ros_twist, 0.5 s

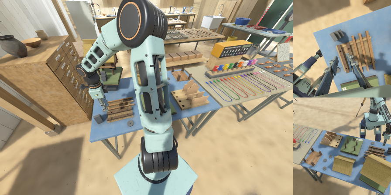R 472 43 133, 0 0 -100, 90 -43 0, 33. Base. Head -39 47. Camera -18 85 652, 53 -43 -73, -63 -78 0

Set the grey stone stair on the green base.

twist: {linear: {x: 0.052, y: 0.148, z: -0.049}, angular: {x: 0.00, y: 0.00, z: 0.53}}
gripper: {position: 0.033}
cmd_vel: {linear: {x: 0.000, y: 0.000}, angular: {z: 0.000}}
head: {pan: 0.00, tilt: 0.00}
